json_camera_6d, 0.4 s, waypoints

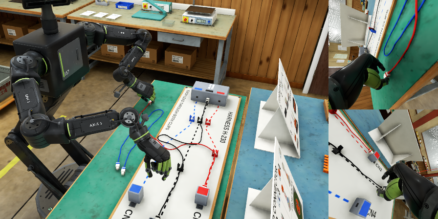R -24 224 1015, -7 96 26, 96 14 -26, 19, tips 16 23 124, 15 71 125, 6 43 74, -10 41 66, -21 39 60. L -80 -47 1598, 24 45 86, -88 -27 39, 11, tips 15 -28 124, 16 -66 125, 6 -44 74, -10 -40 66, -22 -39 60. Base. Camera 884, 2 -83 -56
{"right": {"position": [-0.024, 0.224, 1.015], "rotation": [0.287, -0.231, 0.930, 0.955, 0.145, -0.259], "gripper": 0.019, "thumb": [0.016, 0.023, 0.124], "index": [0.015, 0.071, 0.125], "middle": [0.006, 0.043, 0.074], "ring": [-0.010, 0.041, 0.066], "little": [-0.021, 0.039, 0.060]}, "left": {"position": [-0.080, -0.047, 1.598], "rotation": [-0.405, 0.852, -0.332, -0.882, -0.267, 0.389], "gripper": 0.011, "thumb": [0.015, -0.028, 0.124], "index": [0.016, -0.066, 0.125], "middle": [0.006, -0.044, 0.074], "ring": [-0.010, -0.040, 0.066], "little": [-0.022, -0.039, 0.060]}, "base": [0.000, 0.000, 0.000]}

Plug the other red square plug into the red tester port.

{"right": {"position": [-0.024, 0.224, 1.015], "rotation": [0.287, -0.232, 0.929, 0.955, 0.144, -0.259], "gripper": 0.019, "thumb": [0.016, 0.022, 0.124], "index": [0.015, 0.071, 0.125], "middle": [0.006, 0.043, 0.074], "ring": [-0.010, 0.041, 0.066], "little": [-0.021, 0.039, 0.060]}, "left": {"position": [-0.081, -0.040, 1.603], "rotation": [-0.411, 0.850, -0.330, -0.878, -0.271, 0.395], "gripper": 0.004, "thumb": [0.015, -0.033, 0.124], "index": [0.016, -0.060, 0.125], "middle": [0.006, -0.044, 0.074], "ring": [-0.010, -0.040, 0.066], "little": [-0.022, -0.039, 0.060]}, "base": [0.000, 0.000, 0.000]}
